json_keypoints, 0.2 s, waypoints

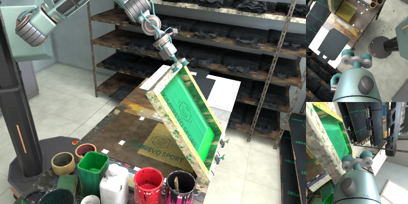R 582 -632 398, 49 -48 -73, 52 -52 68, 40. L 460 43 625, 2 -49 -87, -90 37 -23, 40. Camera 155 -1394 787, 33 78 -53, 93 -36 4
{"right": {"points": [523.3, -575.2, 486.1, 566.3, -616.6, 377.8, 597.2, -647.9, 418.6]}, "left": {"points": [456.9, 102.3, 729.1, 432.5, 54.4, 617.7, 486.6, 32.4, 631.4]}}

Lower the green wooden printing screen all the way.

{"right": {"points": [524.0, -576.8, 481.2, 567.0, -619.0, 373.1, 597.8, -650.1, 414.2]}, "left": {"points": [455.5, 102.1, 729.6, 431.0, 54.3, 618.2, 485.1, 32.2, 632.0]}}
